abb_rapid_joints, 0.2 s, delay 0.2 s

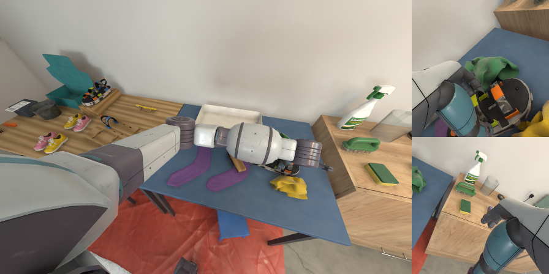R joints 24 143 -43 122 17 9 109, 491 -591 330, 0 0 -100, 100 0 0, 119, tips 21 -14 152, 30 130 154, 6 130 155. L joints 82 15 -81 100 21 -96 82, 692 -112 63, 2 9 -100, -99 -13 -3, 65, tips 22 -15 153, 34 -102 155, 9 -99 154. Torso joints 479. Base. Head 29 49. Camera 185 37 658, 58 32 -75, 48 -88 0
T_ROB_R: MoveAbsJ [24.1,142.8,-42.9,121.8,16.9,8.7,108.9], vmax, fine, tool0;
T_ROB_R: g_MoveTo 119.0;
T_ROB_R: Set_thumb [21.3,-13.6,151.9];
T_ROB_R: Set_index [30.0,129.6,153.6];
T_ROB_R: Set_middle [5.7,130.3,154.5];
T_ROB_L: MoveAbsJ [81.7,15.4,-80.7,99.5,21.0,-96.1,82.3], vmax, fine, tool0;
T_ROB_L: g_MoveTo 64.9;
T_ROB_L: Set_thumb [22.2,-15.1,153.2];
T_ROB_L: Set_index [33.9,-101.6,154.5];
T_ROB_L: Set_middle [8.8,-99.2,154.0];
Set_torso [478.6];
Set_base [0.0,0.0,0.0];
Set_head [28.6,48.7];

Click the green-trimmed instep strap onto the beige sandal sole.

T_ROB_R: Set_thumb [21.2,-13.5,151.9];
T_ROB_L: MoveAbsJ [81.3,15.4,-80.9,99.3,20.6,-95.8,82.4], vmax, fine, tool0;
T_ROB_L: g_MoveTo 49.9;
T_ROB_L: Set_thumb [24.4,-39.3,150.1];
T_ROB_L: Set_index [32.3,-88.5,153.7];
T_ROB_L: Set_middle [9.1,-89.0,152.3];
Set_base [0.0,0.1,0.0];
Set_head [28.7,48.6];
